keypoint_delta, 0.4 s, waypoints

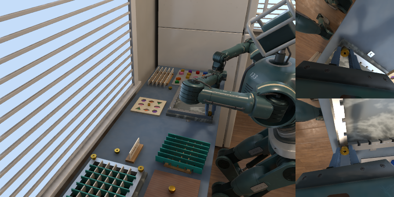R 409 745 1371, 0 100 0, -98 0 22, 24. L 320 744 1107, 0 100 0, -100 0 -9, 23. Base. Camera 799, -1 51 86, 100 1 0

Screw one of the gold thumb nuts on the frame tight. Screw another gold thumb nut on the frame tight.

R500500499511500499491500503 L500500500489500499511500501
